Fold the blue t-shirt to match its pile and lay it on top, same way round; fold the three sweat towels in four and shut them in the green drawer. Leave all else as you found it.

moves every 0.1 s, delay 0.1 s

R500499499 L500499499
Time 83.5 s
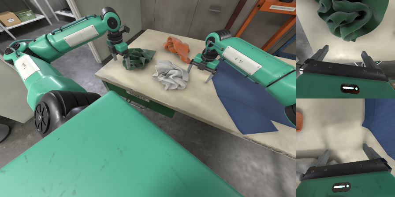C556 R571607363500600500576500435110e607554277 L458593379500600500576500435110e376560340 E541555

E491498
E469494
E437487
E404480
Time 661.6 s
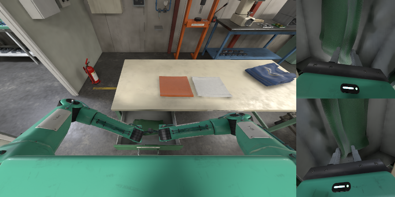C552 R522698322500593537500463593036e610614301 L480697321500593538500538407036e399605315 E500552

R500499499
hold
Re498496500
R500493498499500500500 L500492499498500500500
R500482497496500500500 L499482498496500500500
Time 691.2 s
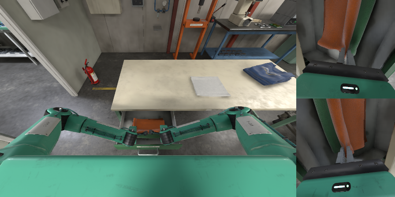C552 R524695321500589545499455589008e609608307 L471694320499589546501546411007e387610305 E500552

hold
R500499499
hold
hold
R500499495499500500500 L500498495499500500500
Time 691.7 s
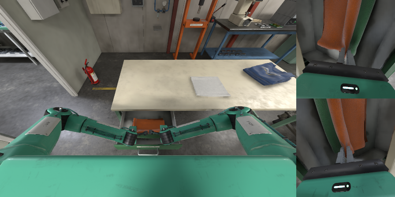C552 R524695321500589545499455589008e609608307 L471694320499589546501546411007e387610305 E500552

R500498490 L500498490498500500500e500497502
R500497489499500500500 L500498488498500500500
R500498489 L500498489
R500499489499500500500 L500499489499500500500
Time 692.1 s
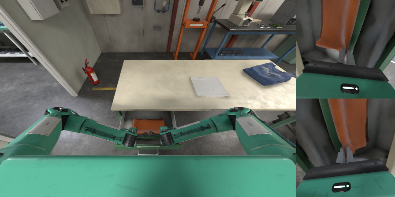C552 R524694318500590544499456590008e609609306 L471693317499590544501544410007e387609305 E500552

R500499490 L500499490
R500499494 L500499493
hold
hold
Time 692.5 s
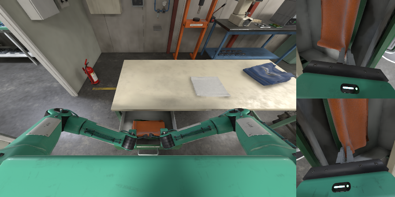C552 R524694314500590544499456590008e609610305 L471693314500590544501544410007e387611304 E500552

hold
R500499498499500500522 L500499498500500500523
R500499497 L500499497499500500500
R500498497499500500500 L500498497
R500498497499500500500 L500497498499500500500
